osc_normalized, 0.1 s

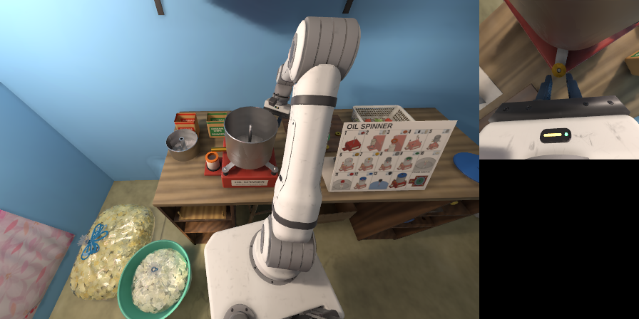R 530 -152 146, -22 20 -96, 67 74 0, 28. Base. Camera -3 131 689, 59 -14 -80, -24 -97 0

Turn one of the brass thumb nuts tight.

[-0.055, 0.063, -0.002, 0.000, 0.000, 0.000, 0.50, 0.000, 0.000, 0.000]
